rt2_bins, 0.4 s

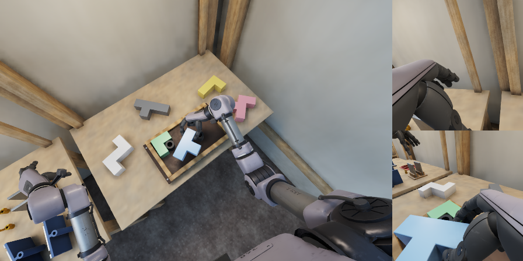R 465 -115 136, -39 49 -78, 78 63 0, 43, tips 15 15 125, 23 73 126, 5 73 125, -12 43 56, -28 40 51. L 536 423 233, 45 1 -89, -61 -72 -32, 96, tips 15 12 123, 26 -105 124, 5 -106 125, -16 -106 122, -40 -102 103. Base. Camera 210 -25 877, 32 -16 -93, -45 -89 0

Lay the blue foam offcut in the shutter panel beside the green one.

0 136 125 128 128 128 119 179 127 128 127 129 129 128 128 127 127 128 128 128 128 128 128 128 128 128 128 128 128 0 128 128 128 128 128 128 128 128 128 128 128 128 128 128 128 128 128 128
